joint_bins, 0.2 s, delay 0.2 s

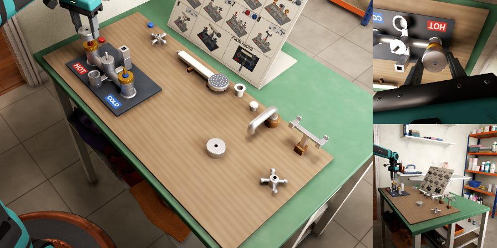R joints -38 -2 102 0 79 15, 514 359 133, 0 0 -100, -40 92 0, 49. Camera 198 -506 790, 39 49 -78, 79 -61 1

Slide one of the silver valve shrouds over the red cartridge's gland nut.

128 128 128 128 128 128 91
